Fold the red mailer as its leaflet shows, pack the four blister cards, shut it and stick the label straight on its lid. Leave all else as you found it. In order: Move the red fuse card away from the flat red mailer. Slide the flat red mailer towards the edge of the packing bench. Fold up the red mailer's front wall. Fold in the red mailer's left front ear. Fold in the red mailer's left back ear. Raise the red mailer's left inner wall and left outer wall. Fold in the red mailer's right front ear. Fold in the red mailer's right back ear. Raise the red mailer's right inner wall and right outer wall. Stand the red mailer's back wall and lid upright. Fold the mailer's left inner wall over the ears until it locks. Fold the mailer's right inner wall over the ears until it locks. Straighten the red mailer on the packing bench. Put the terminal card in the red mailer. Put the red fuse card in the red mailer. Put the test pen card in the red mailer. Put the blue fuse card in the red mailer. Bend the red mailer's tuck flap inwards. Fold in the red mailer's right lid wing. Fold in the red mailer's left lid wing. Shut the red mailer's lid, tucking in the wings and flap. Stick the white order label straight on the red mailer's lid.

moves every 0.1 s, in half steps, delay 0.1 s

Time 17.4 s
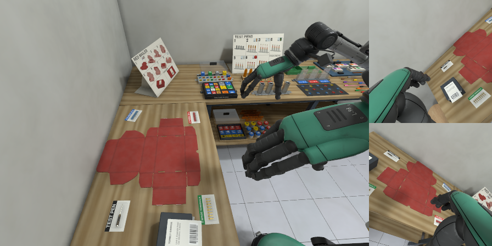C544 R566585374500600500400500510096t515488623i521606624m504606625r487607622l472604602e667570380 L541561289499600500599501490096t515512623i521394624m504394625r487393622l472396602e575552211

R498462499e497468505 L498464499e507468504
R498464499e497470505 L500464500e507470504
R500464500e497472505 L500464500e506472506
R500464500e497470505 L500466500e506472506
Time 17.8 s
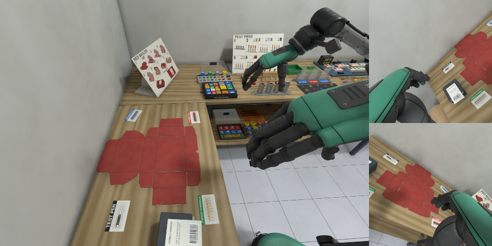C544 R565578374500600500400500510096t515488623i521606624m504606625r487607622l472604602e666564381 L541553289499600500599501490096t515512623i521394624m504394625r487393622l472396602e576545212

R500464500e495470504 L500466500498500499500e506472506
R498464499e495470504 L498464499e505472508
R498462499e493470503 L498462499e503472507
R498462499498500499500e493468503 L498462499e503474507
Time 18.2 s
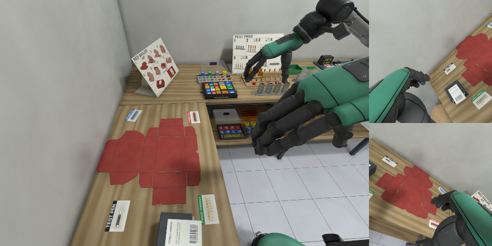C544 R565570374500600500400500510096t515488623i521606624m504606625r487607622l472604602e665557382 L541546289499600499599501490096t515512623i521394624m504394625r487393622l472396602e577539213

R500466500e496468502 L499468502501500498500e501478506
R500476500e504466500 L499478502e498484503
R497486501e504474500 L498486499e497496505
Re500490500 Le496508507
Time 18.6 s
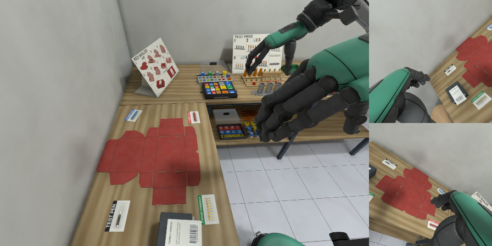C544 R565564374500600500400500510096t515488623i521606624m504606625r487607622l472604602e665550382 L540540289500600500599500490096t515512623i521394624m504394625r487393622l472396602e577535215

hold
R500496500
L500496500
hold
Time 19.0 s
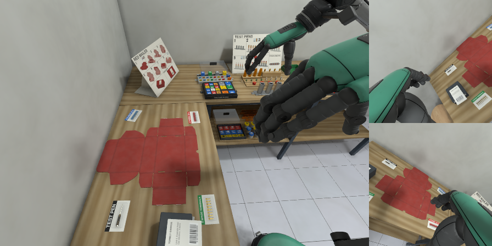C544 R565564374501600500400501510096t515488623i521606624m504606625r487607622l472604602e665550382 L540541289500600500599500490096t515512623i521394624m504394625r487393622l472396602e577537215

hold
B500497500
B501493501
B502487502
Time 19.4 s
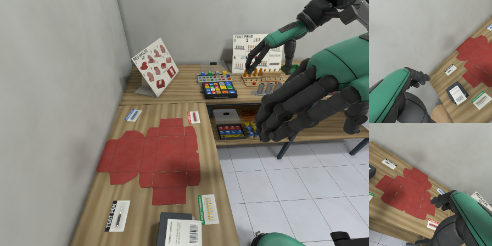C544 R565564375500600500400500510096t515488623i521606624m504606625r487607622l472604602e665550384 L540540290500600500599500490096t515512623i521394624m504394625r487393622l472396602e577537216

B504482503
B505477504
B505472504
B505467505
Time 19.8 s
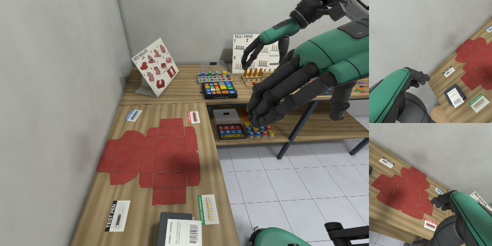C544 R562564384500600500400500509096t515488623i521606624m504606625r487607622l472604602e663550394 L539540299500600500600500491096t515512623i521394624m504394625r487393622l472396602e576537225

B506463506
B508460506
B508456506
B509452507
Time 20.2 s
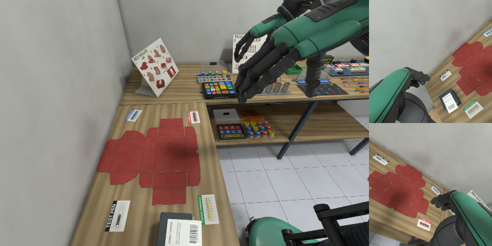C544 R559564400500600500400500507096t515488623i521606624m504606625r487607622l472604602e659550411 L537540314500600500600500493096t515512623i521394624m504394625r487393622l472396602e575536242

B509449508
B510447508
B510445509
B511443509
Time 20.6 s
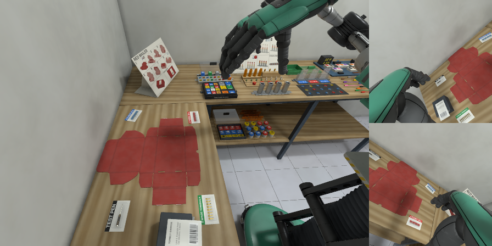C544 R553564421500600500400500504096t515488623i521606624m504606625r487607622l472604602e653550435 L533540335500600500600500495096t515512623i521394624m504394625r487393622l472396602e574536263

B511441509
B511441509
B511441509
B511441509
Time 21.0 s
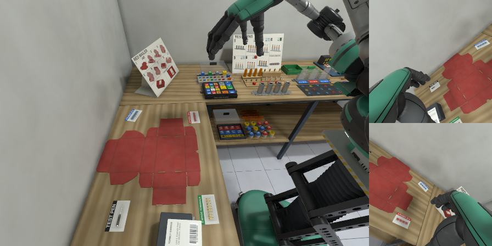C544 R546564445500600500400500502096t515488623i521606624m504606625r487607622l472604602e645550461 L528540358500600500600500498096t515512623i521394624m504394625r487393622l472396602e571536287

B510441509
B510442509
B510444509
B510446508
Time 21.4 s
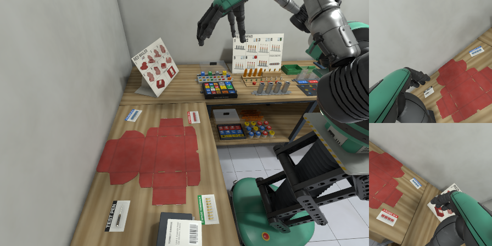C544 R539564468500600500400500499096t515488623i521606624m504606625r487607622l472604602e637550486 L524540381500600500600500501096t515512623i521394624m504394625r487393622l472396602e568536311

B509449508
B509452507
B508455507
B508459506
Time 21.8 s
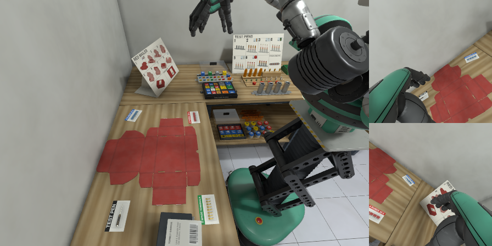C544 R532564487500600500400500497096t515488623i521606624m504606625r487607622l472604602e630550508 L519540399500600500600500503096t515512623i521394624m504394625r487393622l472396602e565536330

B507463506
B506467505
B505471504
B504476504
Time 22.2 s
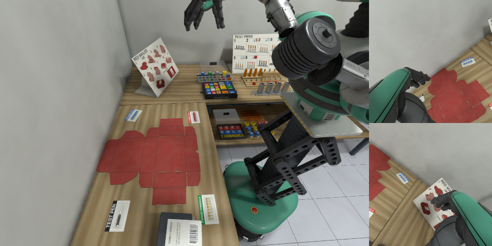C544 R527564500501600500400501495096t515488623i521606624m504606625r487607622l472604602e625550522 L515540413500600500600500505096t515512623i521394624m504394625r487393622l472396602e562536344

B503481503
B502486502
B502491501
hold
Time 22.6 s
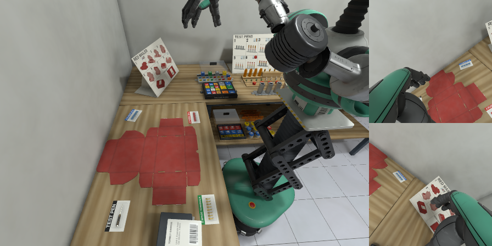C544 R525564506500600500400500494096t515488623i521606624m504606625r487607622l472604602e623550529 L514540418500600500600500505096t515512623i521394624m504394625r487393622l472396602e561536350

hold
hold
hold
hold
